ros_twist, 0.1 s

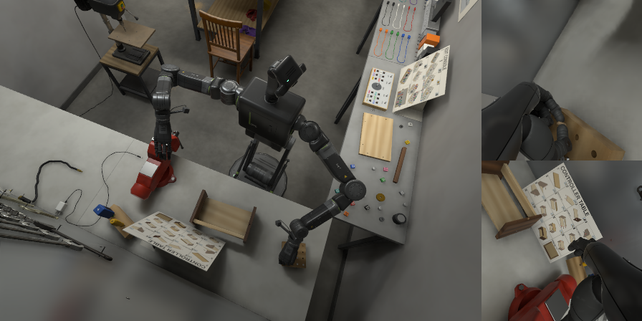R 396 -332 331, 10 -14 -99, 82 57 0, 96, tips 15 -31 112, 21 124 112, 4 124 114, -12 124 110, -29 120 89. L 523 420 29, 10 25 -96, -99 8 -9, 0, tips 17 -36 106, 19 -54 108, 6 -43 74, -10 -40 66, -21 -39 59. Base. Camera 682 257 1380, -34 -22 -91, -52 86 -1

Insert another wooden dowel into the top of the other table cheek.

right_twist: {linear: {x: 0.000, y: 0.000, z: 0.000}, angular: {x: 0.00, y: 0.00, z: 0.00}}
right_gripper: {position: 0.096}
right_thumb: {thumb_x: 0.000, thumb_y: 0.000, thumb_z: 0.000}
right_index: {index_x: 0.000, index_y: 0.000, index_z: 0.000}
right_middle: {middle_x: 0.000, middle_y: 0.000, middle_z: 0.000}
right_ring: {ring_x: 0.000, ring_y: 0.000, ring_z: 0.000}
right_little: {little_x: 0.000, little_y: 0.000, little_z: 0.000}
left_twist: {linear: {x: 0.000, y: 0.000, z: 0.000}, angular: {x: 0.00, y: 0.00, z: 0.00}}
left_gripper: {position: 0.000}
left_thumb: {thumb_x: 0.002, thumb_y: 0.004, thumb_z: 0.013}
left_index: {index_x: 0.002, index_y: -0.018, index_z: 0.012}
left_middle: {middle_x: 0.000, middle_y: 0.000, middle_z: 0.000}
left_ring: {ring_x: 0.000, ring_y: 0.000, ring_z: 0.000}
left_little: {little_x: 0.000, little_y: 0.000, little_z: 0.000}
cmd_vel: {linear: {x: 0.000, y: 0.000}, angular: {z: 0.00}}
